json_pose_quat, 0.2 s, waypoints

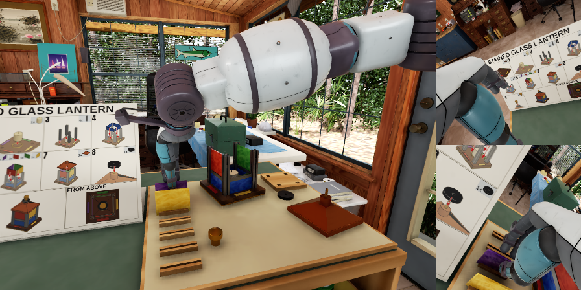R 824 -187 81, 6 -3 -100, 93 -37 7, 14, tips 21 41 153, 33 75 154, 9 75 154. L 740 171 348, 0 0 -100, -100 0 0, 119, tips 22 14 152, 30 -130 154, 6 -130 154. Base. Camera 319 20 311, 79 -55 -26, -57 -82 0
{"right": {"position": [0.824, -0.187, 0.081], "rotation": [0.029, 0.828, 0.560, 0.018], "gripper": 0.014, "thumb": [0.021, 0.041, 0.153], "index": [0.033, 0.075, 0.154], "middle": [0.009, 0.075, 0.154]}, "left": {"position": [0.740, 0.171, 0.348], "rotation": [0.000, 0.707, -0.707, 0.000], "gripper": 0.119, "thumb": [0.022, 0.014, 0.152], "index": [0.030, -0.130, 0.154], "middle": [0.006, -0.130, 0.154]}, "base": [0.000, 0.000, 0.000]}

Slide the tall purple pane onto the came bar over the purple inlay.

{"right": {"position": [0.824, -0.187, 0.074], "rotation": [0.032, 0.826, 0.562, 0.021], "gripper": 0.006, "thumb": [0.021, 0.045, 0.153], "index": [0.033, 0.072, 0.154], "middle": [0.009, 0.071, 0.154]}, "left": {"position": [0.740, 0.170, 0.348]}, "base": [0.000, 0.000, 0.001]}
